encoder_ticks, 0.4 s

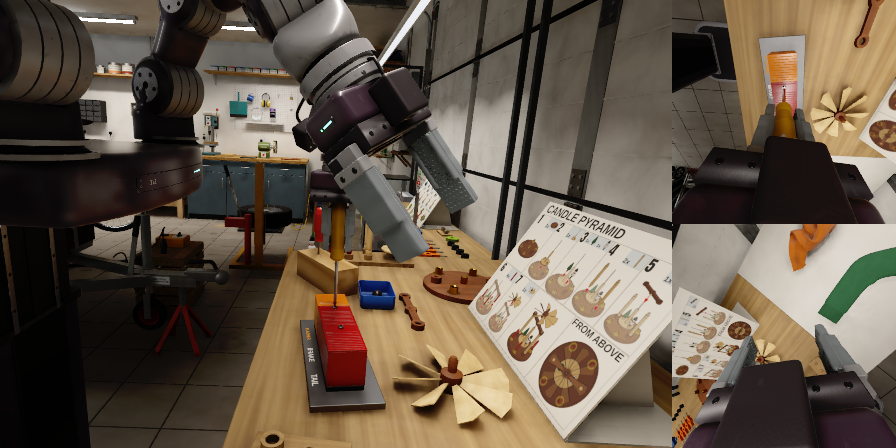R joints 15 -17 65 94 69 0 -39, 475 -302 322, 60 -16 -78, -60 -74 -31, 84. L joints -24 24 34 95 0 26 107, 402 39 203, 1 -1 -100, 99 -11 1, 27. Torso joints 873. Base. Camera 388 -634 386, 1 98 -22, 100 0 5
2221,1851,2791,3112,2834,2047,1600,84,1780,2321,2440,3130,2053,2341,3263,27,873,0,0,2048

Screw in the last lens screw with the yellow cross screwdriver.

2220,1853,2790,3111,2834,2047,1600,84,1779,2330,2446,3127,2049,2328,3136,0,873,0,0,2048
